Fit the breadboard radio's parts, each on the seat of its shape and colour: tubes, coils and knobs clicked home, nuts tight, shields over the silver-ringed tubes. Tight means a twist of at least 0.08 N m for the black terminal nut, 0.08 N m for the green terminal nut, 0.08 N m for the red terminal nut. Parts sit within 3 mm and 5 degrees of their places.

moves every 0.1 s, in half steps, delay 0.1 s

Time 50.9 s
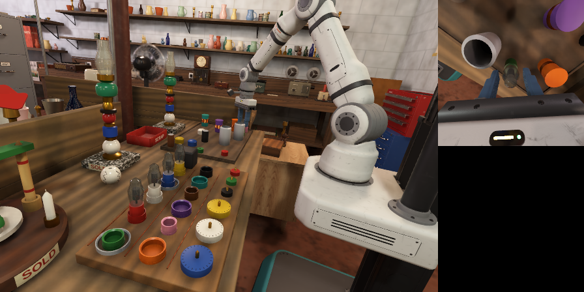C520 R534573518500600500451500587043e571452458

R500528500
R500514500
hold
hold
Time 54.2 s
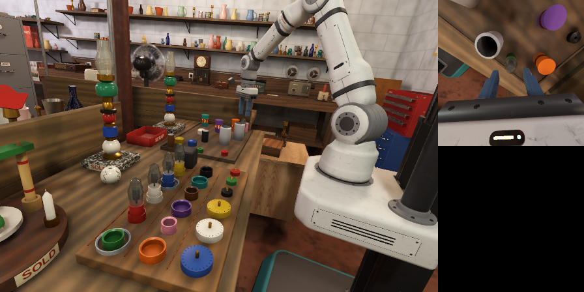C520 R534558518500600500451500587043e575447451

R503548501
R503560501
R502562499
R500554500
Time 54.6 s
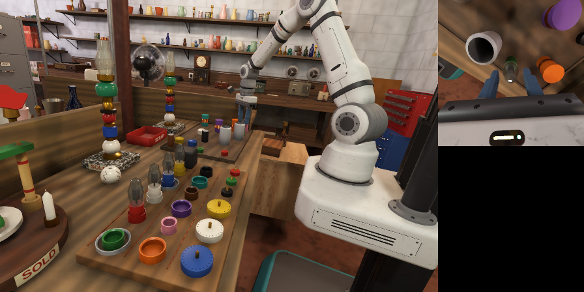C520 R535569518500600499451501587043e573450455

R500540500
R500528500
hold
hold
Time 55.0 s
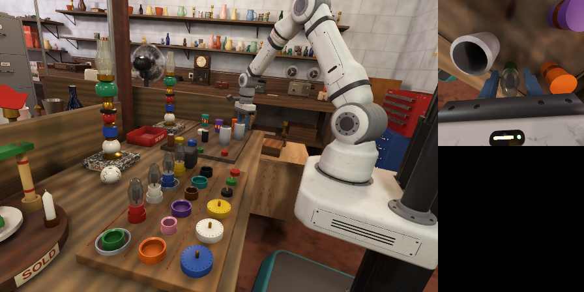C520 R534577518500600500451500587043e570454460

hold
R500500500500500500460
R500500500500500500460
R500500500500500500460
R500500500500500500460
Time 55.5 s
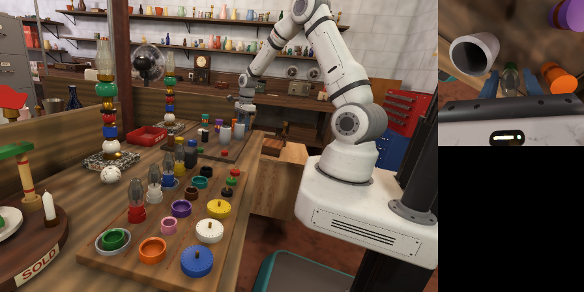C520 R534577518500600500451500587041e570454460

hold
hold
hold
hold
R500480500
